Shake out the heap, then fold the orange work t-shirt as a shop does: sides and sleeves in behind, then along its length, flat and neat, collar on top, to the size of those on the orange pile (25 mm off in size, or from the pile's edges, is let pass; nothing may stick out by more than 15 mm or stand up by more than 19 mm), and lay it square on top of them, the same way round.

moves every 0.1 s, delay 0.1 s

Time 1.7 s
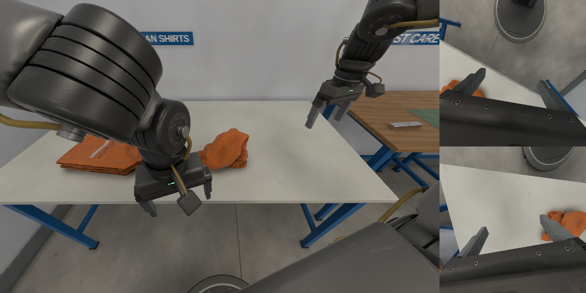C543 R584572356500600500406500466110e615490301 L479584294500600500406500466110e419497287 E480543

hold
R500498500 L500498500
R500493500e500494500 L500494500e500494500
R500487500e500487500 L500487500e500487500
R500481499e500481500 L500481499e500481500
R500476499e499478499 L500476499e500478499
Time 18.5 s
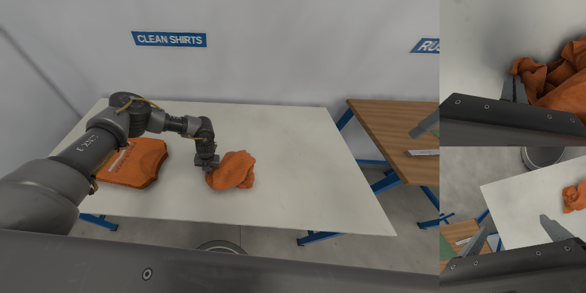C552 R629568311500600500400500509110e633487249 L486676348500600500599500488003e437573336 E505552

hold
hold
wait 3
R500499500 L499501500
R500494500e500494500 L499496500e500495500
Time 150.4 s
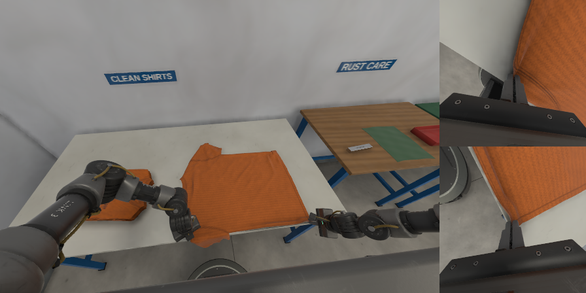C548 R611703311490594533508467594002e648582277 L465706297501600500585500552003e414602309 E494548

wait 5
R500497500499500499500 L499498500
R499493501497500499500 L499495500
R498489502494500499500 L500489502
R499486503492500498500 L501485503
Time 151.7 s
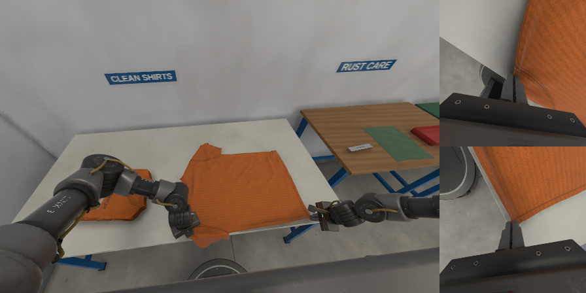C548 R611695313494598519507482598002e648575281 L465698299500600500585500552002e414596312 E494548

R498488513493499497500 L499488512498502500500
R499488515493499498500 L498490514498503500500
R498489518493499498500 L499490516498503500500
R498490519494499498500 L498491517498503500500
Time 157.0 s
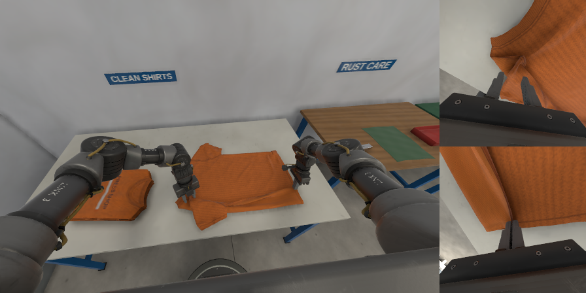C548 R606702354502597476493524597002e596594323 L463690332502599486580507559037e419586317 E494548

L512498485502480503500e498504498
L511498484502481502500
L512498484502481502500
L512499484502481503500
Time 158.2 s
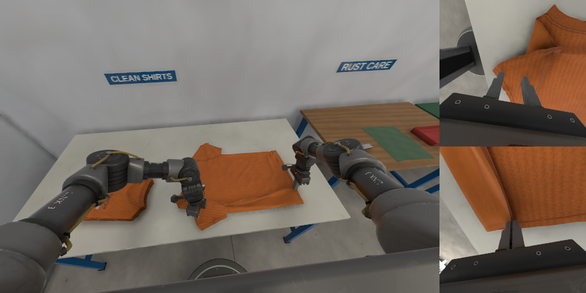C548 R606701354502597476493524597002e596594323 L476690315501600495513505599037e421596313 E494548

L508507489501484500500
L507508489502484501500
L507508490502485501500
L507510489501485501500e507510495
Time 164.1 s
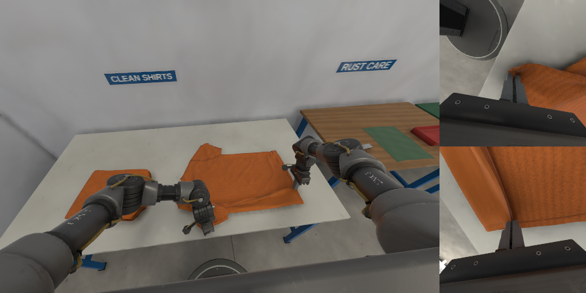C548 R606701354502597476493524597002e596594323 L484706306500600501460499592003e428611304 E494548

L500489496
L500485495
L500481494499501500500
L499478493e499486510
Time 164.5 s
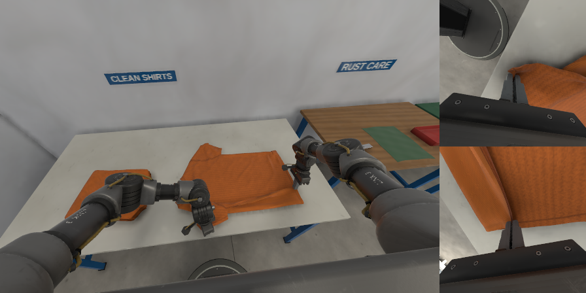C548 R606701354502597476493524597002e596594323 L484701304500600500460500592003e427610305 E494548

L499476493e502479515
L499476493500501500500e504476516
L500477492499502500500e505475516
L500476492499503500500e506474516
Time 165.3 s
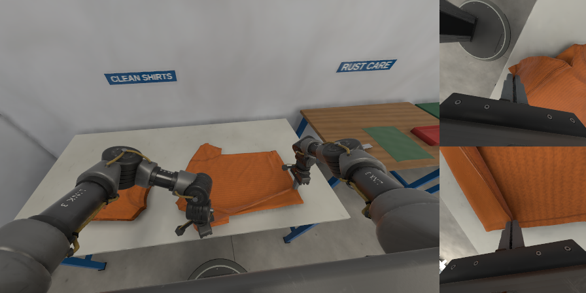C548 R606701354502597476493524597002e596593323 L484681298500600500466500594003e431589318 E494548

L499479499499504501500e510470511
L499480502499506500500e505472509
L500480506500506500500e500478507
L499482511500506500500e496482505
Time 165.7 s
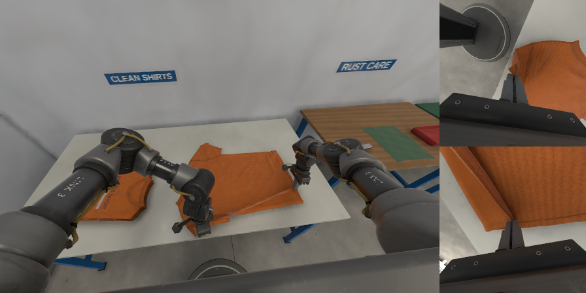C548 R606701354502597476493524597002e595594323 L483673298500600500472500596003e433578322 E494548

L498483516500506500500
L498483519499507500500
L498485520500506500500
L499488520500505500500
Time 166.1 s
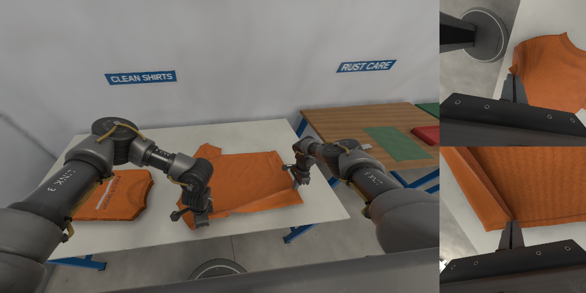C548 R606702354502597476493524597002e595594323 L483666305500600499481501598003e431571323 E494548

L499491516500504500500
L499494511
L500497506
L500499502500501500500
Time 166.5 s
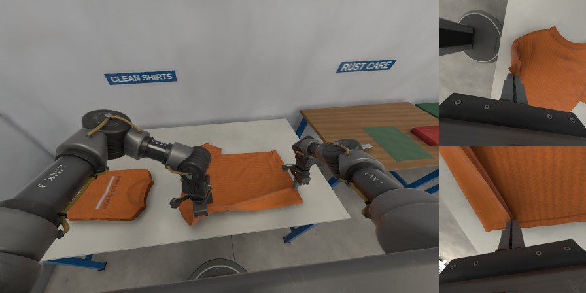C548 R606702354502597476493524597002e595594323 L482662310500600499485501599003e429568323 E494548

hold
hold
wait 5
L500499500
R500499500e507499501 Le500499501
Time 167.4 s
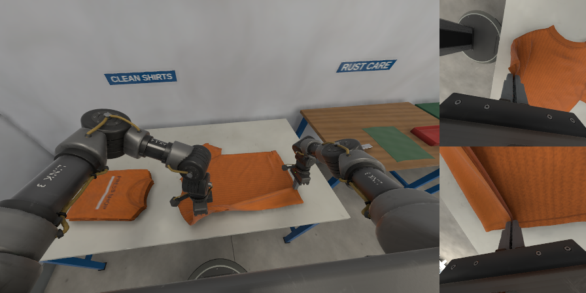C548 R606702354502597476493524597002e595594323 L482662311500600499486501599003e429568324 E494548

Re511498501 Le500500501
Re514499501 Le499502501
Re514499500 Le499502501
Re515501500 Le499503502
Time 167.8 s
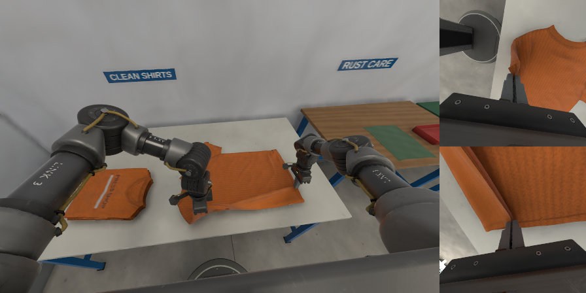C548 R606697354503597476493524597002e601589323 L482658311500600499486501599003e429564324 E494548

Re516501500 Le499503501
Re516503500 Le498504501
Re515504499 Le498504501
Re513504499 Le498504501
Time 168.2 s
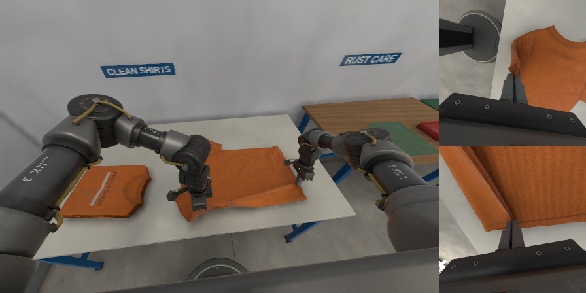C548 R606688354503597476493524597002e607581323 L482649311500600499486501599003e429557325 E494548

Re512505499 Le498504500
Re511506498 Le498504500
Re509506498 Le498504500
Re507505499 Le499503500
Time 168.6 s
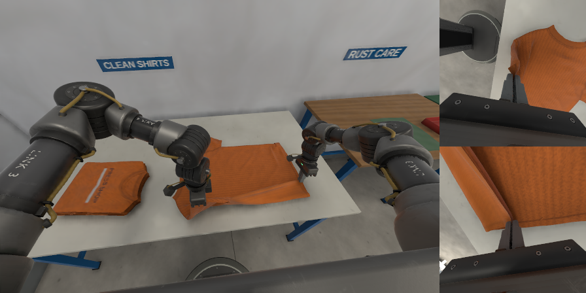C548 R606680354502597476493524597002e612575322 L482640311500600499486501599003e428550325 E494548

Re506505499 Le499503499
Re505505499 Le499502499
hold
R500501499e501502500 L500501500e499501500
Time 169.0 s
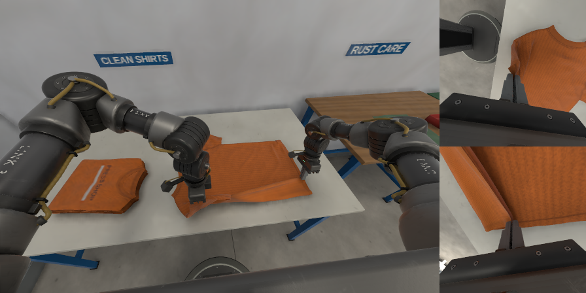C548 R606674354502597476493524597002e614571322 L482635311500600499486501599003e428546324 E494548

hold
hold
hold
R500500500
hold
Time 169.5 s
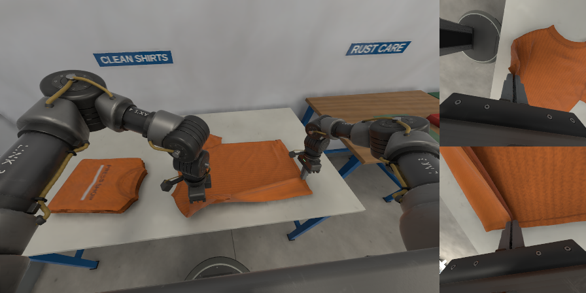C548 R606674354502597476493524597002e615571322 L482635311500600499486501599003e428545324 E494548

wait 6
L499500503500501500500
L499500508500502500500e497492500
L498500514500503500500e498486499
L498501518500504500500e501483498
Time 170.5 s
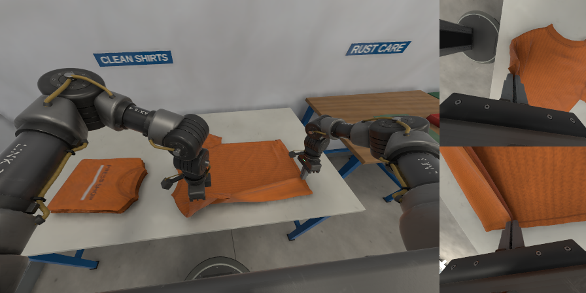C548 R606674354502597476493524597002e615571322 L482635314500600499488501599003e428543324 E494548

L498502522499505499500e499490498
L498503524499506499500
L498504525499506499500
R499500500 L498506524500507500500
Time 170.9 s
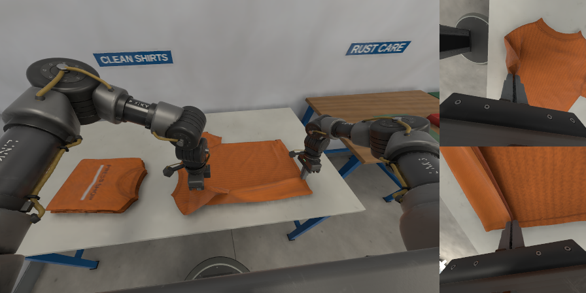C548 R606674354502597476493524597002e615571322 L481636323500600498496503600003e426541324 E494548

L498506524500507500500
L498506523500506500500
L498507523500506500500
L498508522499506499500
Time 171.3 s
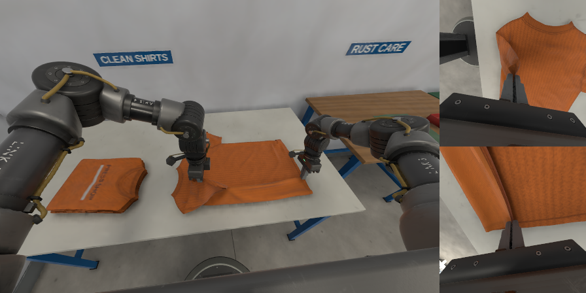C548 R606674354502597476493524597002e614571322 L481639333500600497505503600003e427542324 E494548

L498509521499506499500
L498512521500506499500
L498514520500506500500
L498516520500506500500
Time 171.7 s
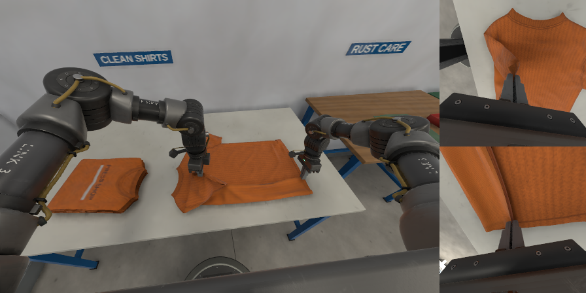C548 R606674354502597476493524597002e615571322 L480644342501600495514504599003e429546325 E494548

L498517519499506500500
L498518519499506499500
L498519518500505499500
L499520517500505500500
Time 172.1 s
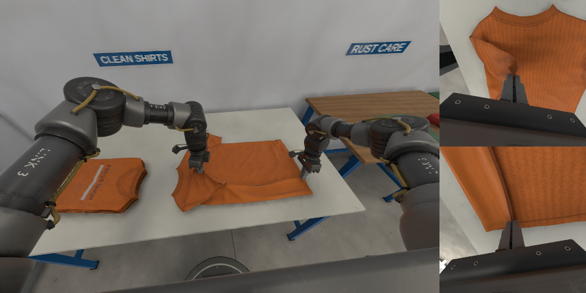C548 R606674354502597476493524597002e614571322 L479651350501600494522506597003e433551325 E494548

L499519516500506500500
L499519515500506500500
L498520514500505499500
L499521513499504499500
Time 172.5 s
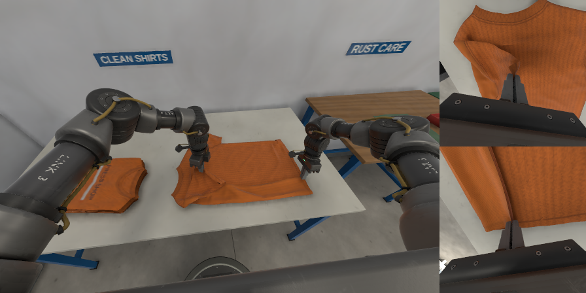C548 R606674354502597476493524597002e614571322 L479660356501600493529507595003e439558325 E494548

L499521513500504499500
L499522512500504500500
L499520511500504500500e516524495
L500518508500503500500e514525494
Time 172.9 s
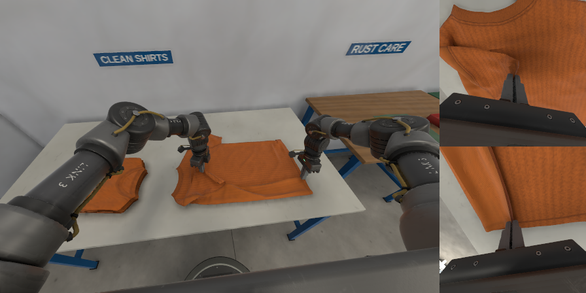C548 R606674354502597476493524597002e614571322 L478668361501600492534507594003e446567323 E494548

L499514506500503500500e512520495
L499510504e510513496
hold
hold
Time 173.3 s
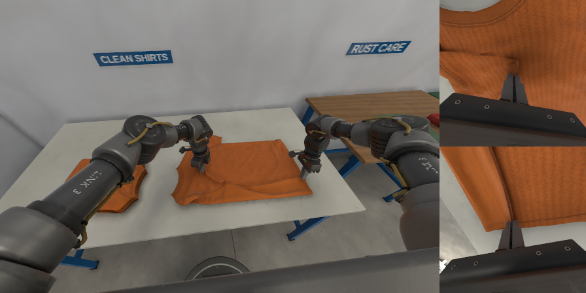C548 R606674354502597476493524597002e615571322 L478673363501600492537507593003e450573321 E494548

L500500500
hold
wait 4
L499498501
L499497502500501500500
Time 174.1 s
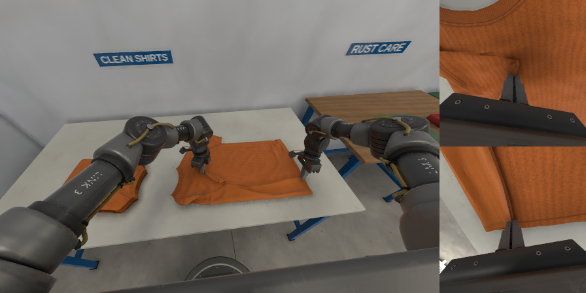C548 R606674354502597476493524597002e614571322 L478673363501600492537507593003e450573322 E494548

L499495503501501500500
L500494504501502500500
L499494505501502500500
L499495506501502500500
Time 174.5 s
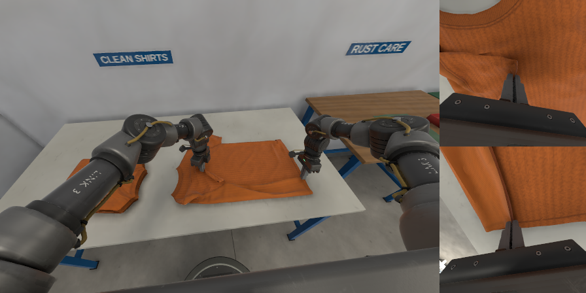C548 R606674354502597476493524597002e615571322 L478670365501600493539506592003e450571322 E494548

L499497506502501500500
L499498506502502500500
L499500506
L499501506501502500500
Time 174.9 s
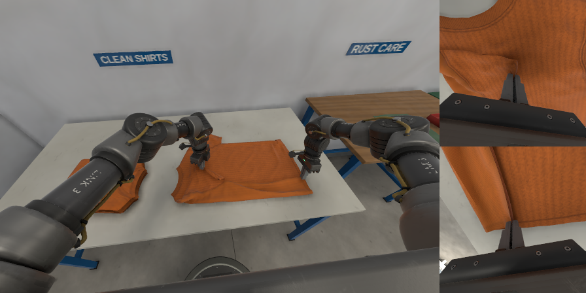C548 R606674354502597476493524597002e615571322 L478670367501600495541504591003e451571322 E494548

L499504505
L499506505501502500500
L499507505
L499507505501501500500
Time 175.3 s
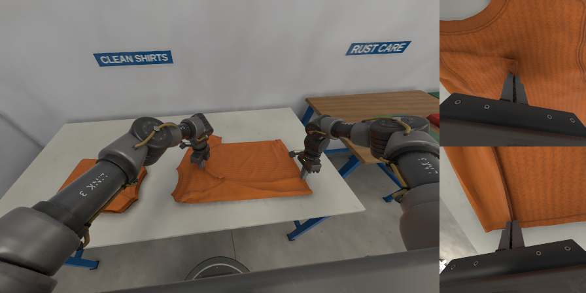C548 R606674354502597476493524597002e614571322 L477672369501600496543504590003e454574321 E494548

L500506503
L500505502501501500500
hold
hold
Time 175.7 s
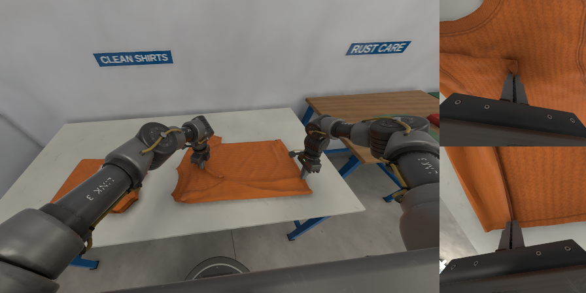C548 R606674354502597476493524597002e614571322 L477674370501600497543503590003e456576319 E494548

hold
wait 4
R500500500
R500502502 L500500500
R500503504 L500501500
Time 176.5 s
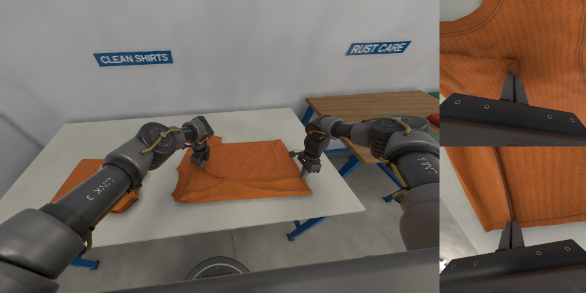C548 R606674354502597476493524597002e614571322 L477674371501600497543503590003e456576320 E494548

R501503505
R501503505500500500510 L500501500500500500510
R500502504500500500507 L500501501501500500505
R499500504500500500512 L500501501502499500511
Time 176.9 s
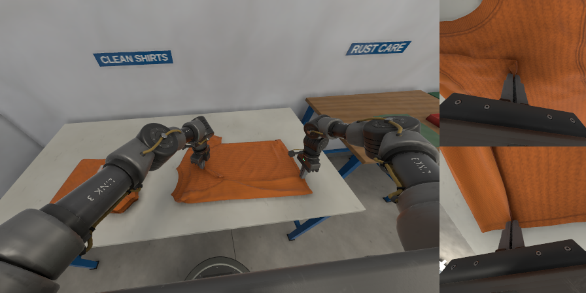C548 R607676356502597476493524597008e611572323 L477674371501600497543502590009e457576319 E494548

R499499504 L501500502503499501500
R499499504500500500513 L501499503503499501515
R500500504 L502499504503499500500
R500500504500500500507 L501499505503499500507
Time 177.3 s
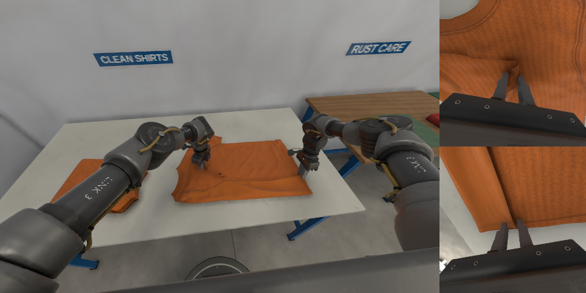C548 R606675358502597476493524597021e609573324 L478674372500600501542499591022e455576320 E494548

R500499503 L502499505503499500500
R499499503500500500507 L502499505503499500507
R500499503 L502499504503499500500
R500499503 L501498504
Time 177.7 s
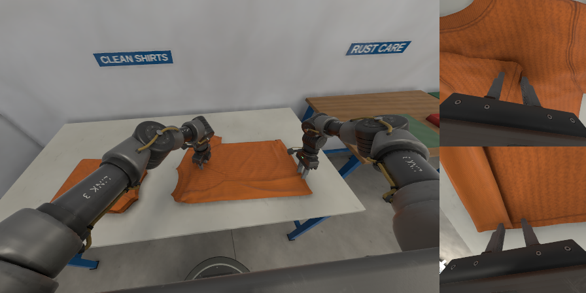C548 R606675359502597476493524597035e607573325 L478674374500600505540495591036e455575320 E494548

R500496502 L501497503501500501500
R499494502 L501494502
R500490502 L501491501
R500486501 L500487501
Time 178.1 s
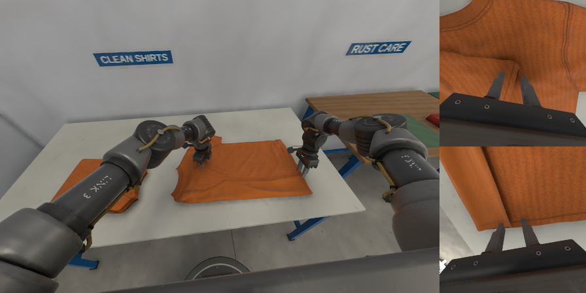C548 R606673360502597476493524597035e607572326 L479672375499600506540495591036e455574320 E494548

R499483501 L500486501
R499483501501500500500e507482501 L500485501
R500483502503501500500e512479497 L500485501501499500500
R500483501505503500500e519480492 L500484501
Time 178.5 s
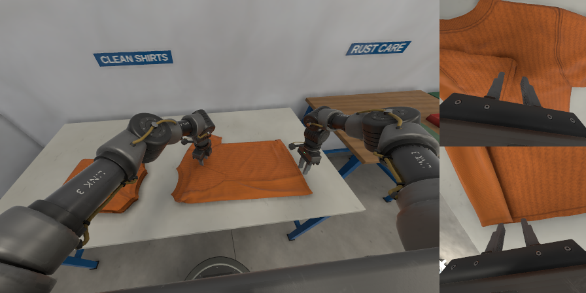C548 R606666361502597478493522597035e611565325 L479666375499600507540494591036e453569322 E494548

R500483501506504500500 L500483501501499500500
R500481501506504500500 L501483500501499500500
R500480502507503500500 L500481500501499499500
R499479501507503500500 L500481500501499500500
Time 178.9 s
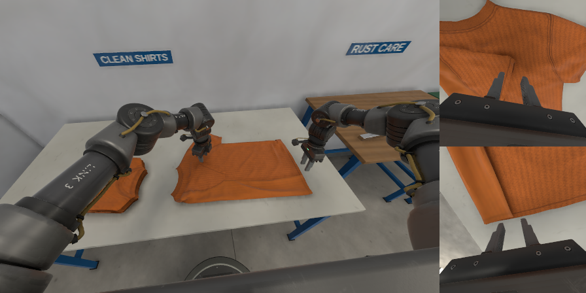C548 R606659361501599486498514599035e619558320 L479659376499600509539493592036e449563323 E494548

R499478502506504500500 L500479501501499500500
R500478502506504501500 L500480500501499500500
R500487501 L499487501
R500495500
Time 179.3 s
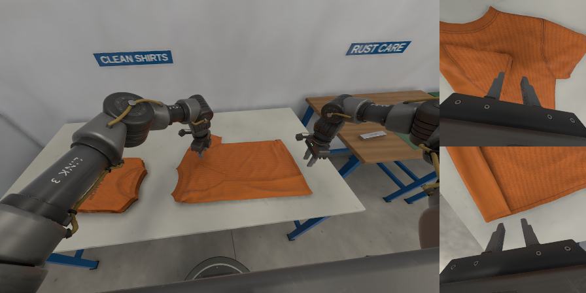C548 R606651362500600495503505600035e626554316 L479651376499599510537491592036e446557324 E494548

L500500500
hold
hold
hold
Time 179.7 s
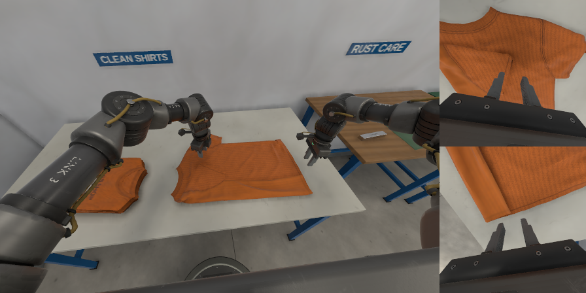C548 R606651362500600494503506600035e626554315 L479651376499600510537491592036e446557324 E494548

hold
R500500499
R500500499
hold
hold
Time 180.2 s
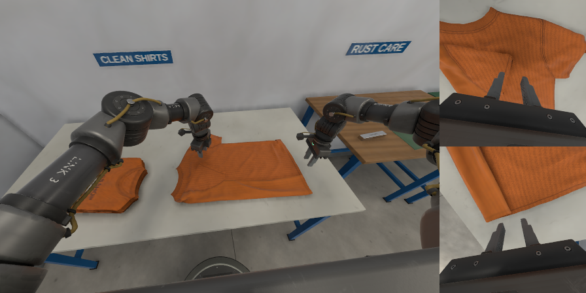C548 R606651362500600494503506600035e626554315 L479651376499600510537491592036e446557324 E494548

B501500499
B508500495
B520500487
B535499477
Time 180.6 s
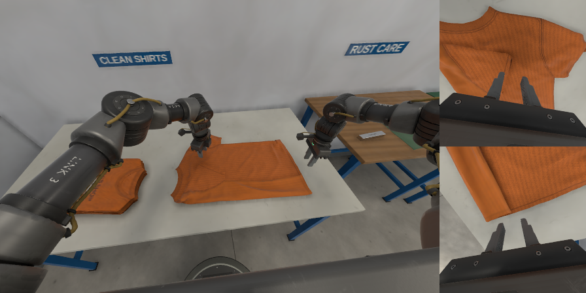C547 R606650363500600495503505600035e626554317 L479650377499599510537491592036e446557326 E494548

R501503503 L501503504 B547499468
L502503504 B556498463
R501502502500500500500 B559498461
B560498460
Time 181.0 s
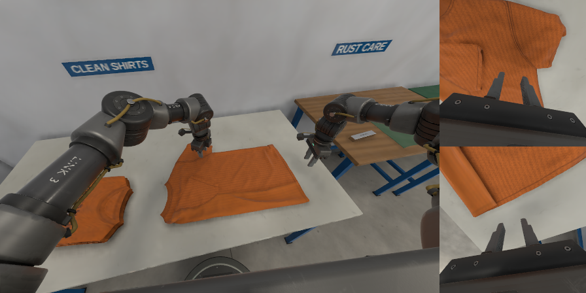C548 R606651361500600494503506600035e627554314 L480651376499600510537491592036e446557323 E494548

B555498464
R500499499 B546499470
B533499478
R499499498 B519500488
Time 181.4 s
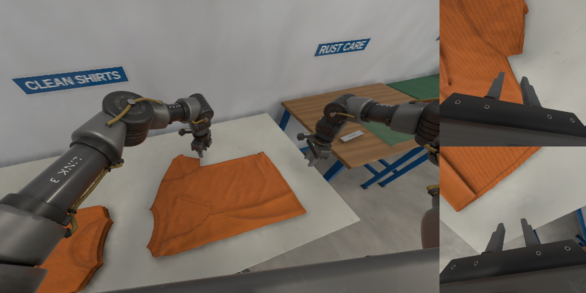C548 R606651361500600494503506600035e626554314 L479652375499600509537492592036e446557323 E494548

L498497496
R498497496 L498497496
hold
R499499500
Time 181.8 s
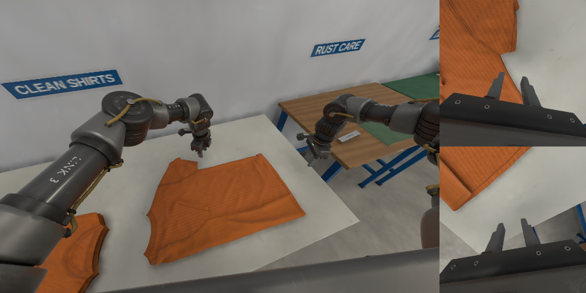C548 R606650362500600495503505600035e627554316 L479651377499599510537491592036e446557325 E494548

hold
hold
hold
hold
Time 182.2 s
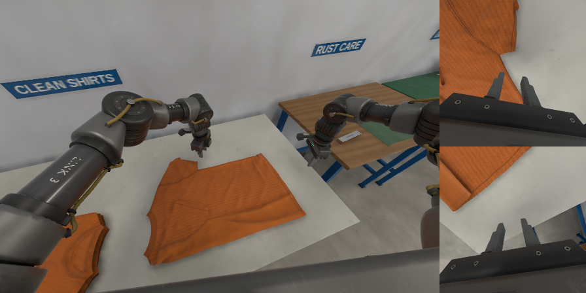C548 R606651362500600494503505600035e626554315 L479651376499600510537492592036e446557324 E494548

R499499499
R500505500e500505500 L500505500e500505500
R500514501e500514500 L500514501e500514500
R500522500e500522500 L500522500e500522500
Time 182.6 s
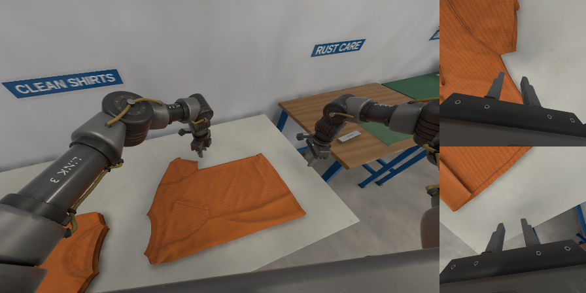C548 R606651362500600495503505600035e626554316 L479651376499600510537491592036e446557324 E494548

R500525500e499523501 L500525500e501524500
R500524500e499522501 L500524500e501523500
R500520500e500521500 L500521499e500521500
R500513500e502516499 L500513500e498515501
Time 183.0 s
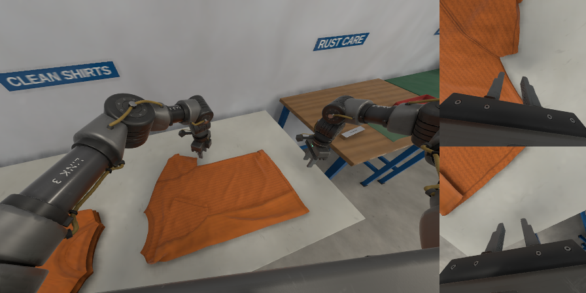C548 R606652362500600494503505600035e626555316 L479652376499600510537491592036e446558324 E494548

hold
hold
L499499500
hold
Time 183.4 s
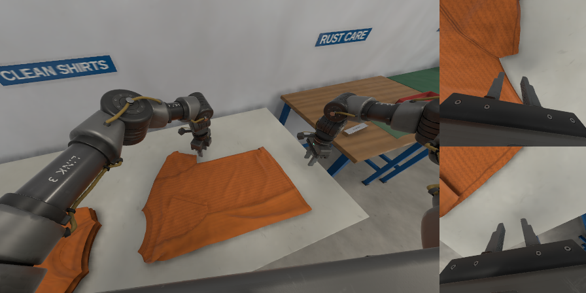C548 R606650362500600495503505600035e626553315 L479650376499599510537491592036e446557324 E494548

hold
R495501503 L497500501
R491501505500499500500 L493501501499499499500
R484501509501497500500 L488501502499498498500
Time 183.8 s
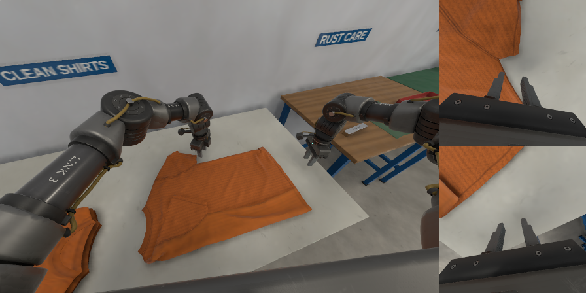C548 R604650363500600495502505600035e625553316 L478651376499600509537492593036e445557324 E494548

R480501512501497500503 L483502504498497498500
R475502515501496500500 L480502505498497497500
R473503516501496500500 L478503505498496497500
R471503517501495500500 L476503505498496497500
